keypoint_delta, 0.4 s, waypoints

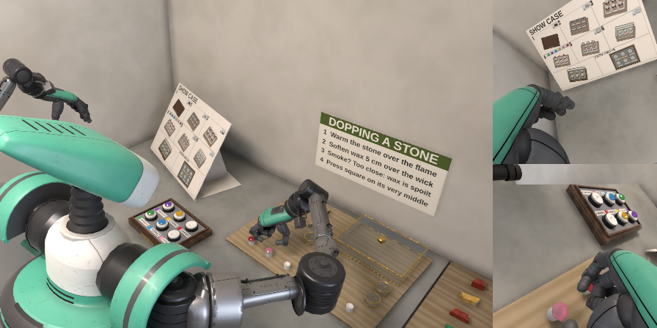R 80 879 962, -2 100 0, -97 -2 25, 20, tips 17 23 107, 17 72 108, 7 44 74, -10 40 66, -22 39 59. L -511 607 1165, 0 100 0, -59 0 -81, 96, tips 15 12 123, 21 -106 124, 4 -106 125, -13 -107 122, -28 -104 102. Base. Camera 932, 1 53 85, 100 -1 0

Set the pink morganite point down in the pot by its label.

R500528500493500501506500498t501505500i501495500m500500500r500500500l501500499 L500500500 B500500500
